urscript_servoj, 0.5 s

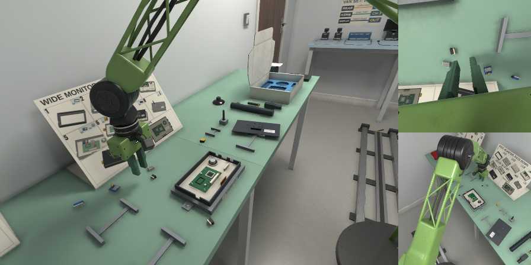R joints 1 53 84 0 43 22, 983 -19 848, -1 0 -100, 39 92 -1, 23. Torso joints 637. Base. Camera 762 425 1246, 7 -85 -52, -100 -4 -8
servoj([0.0192, 0.9234, 1.4712, -0.0056, 0.7532, 0.3847])
rq_move(200)
set_torso([0.637])
set_base([0.000, 0.000, 0.0000])

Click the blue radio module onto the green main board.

servoj([-0.0039, 1.0280, 1.2062, -0.0016, 0.9056, 0.3337])
set_base([0.000, 0.000, -0.0002])
